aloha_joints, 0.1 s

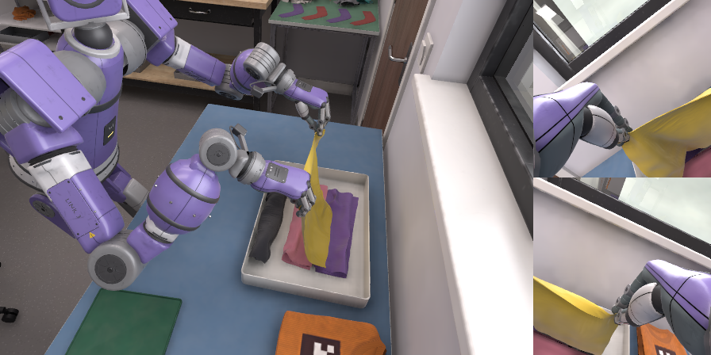R joints 58 24 -25 123 14 -87 43, 560 -111 226, 33 19 -93, 94 -8 32, 0, tips 12 41 125, 22 50 126, 4 51 127, -13 47 122. L joints 67 32 -32 123 20 -90 40, 562 134 244, 32 -2 -95, -94 6 -32, 0, tips 15 -46 123, 23 -53 126, 5 -44 123, -13 -47 122. Torso joints 431. Base. Camera 582 -604 762, -14 71 -69, 97 23 3
[1.166, 0.563, -0.565, 2.142, 0.343, -1.563, 0.700, 0.00, 0.015, -0.046, 0.123, 0.023, -0.053, 0.126, 0.005, -0.044, 0.123, -0.013, -0.047, 0.122, 1.009, 0.419, -0.438, 2.147, 0.248, -1.516, 0.754, 0.00, 0.012, 0.041, 0.125, 0.022, 0.050, 0.126, 0.004, 0.051, 0.127, -0.013, 0.047, 0.122, 0.431, 0.000, 0.000, 0.000]

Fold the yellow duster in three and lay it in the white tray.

[1.198, 0.564, -0.550, 2.107, 0.390, -1.532, 0.657, 0.00, 0.020, -0.081, 0.103, 0.018, -0.028, 0.114, 0.005, -0.035, 0.118, -0.013, -0.048, 0.122, 1.052, 0.405, -0.437, 2.112, 0.256, -1.519, 0.742, 0.00, 0.020, 0.083, 0.101, 0.019, 0.027, 0.113, 0.005, 0.035, 0.118, -0.013, 0.047, 0.122, 0.431, 0.000, 0.000, 0.000]
